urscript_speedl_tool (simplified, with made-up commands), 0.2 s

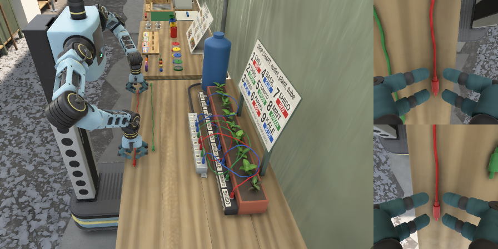R -207 907 867, 0 100 2, 99 0 12, 17, tips 19 -16 109, 19 17 109, -19 17 109, -19 -17 109. L -262 907 1392, 0 100 -2, -100 0 -7, 16, tips 19 17 109, 19 -16 109, -19 -16 109, -19 17 109. Base. Camera 926, 2 63 77, 100 -3 0

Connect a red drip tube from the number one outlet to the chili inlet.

right: speedl(in_tool([0.002, 0.005, 0.066, 0.00, 0.00, 0.00]), a=5)
right: rq_move(217)
right: set_thumb([0.000, 0.000, 0.000])
right: set_index([0.000, 0.000, 0.000])
right: set_middle([0.000, 0.000, 0.000])
right: set_ring([0.000, 0.000, 0.000])
left: speedl(in_tool([0.006, -0.002, 0.064, -0.01, 0.00, -0.03]), a=5)
left: rq_move(217)
left: set_thumb([0.000, 0.000, 0.000])
left: set_index([0.000, 0.000, 0.000])
left: set_middle([0.000, 0.000, 0.000])
left: set_ring([0.000, 0.000, 0.000])
set_base([0.000, 0.000, 0.00])
